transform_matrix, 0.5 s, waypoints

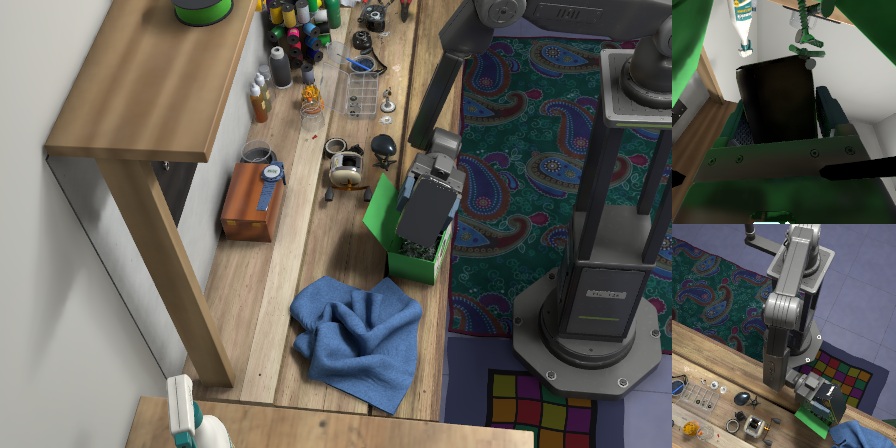R 397 287 152, 12 98 17, -92 17 -36, 71. Camera 330 1163 1254, 15 -60 -79, -99 -14 -9
matrix: 0.381 -0.917 0.118 0.397 0.117 0.174 0.978 0.287 -0.917 -0.359 0.174 0.152; gripper: 0.071

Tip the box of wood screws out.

matrix: 0.378 -0.902 0.209 0.396 0.358 0.351 0.865 0.279 -0.854 -0.252 0.456 0.169; gripper: 0.066
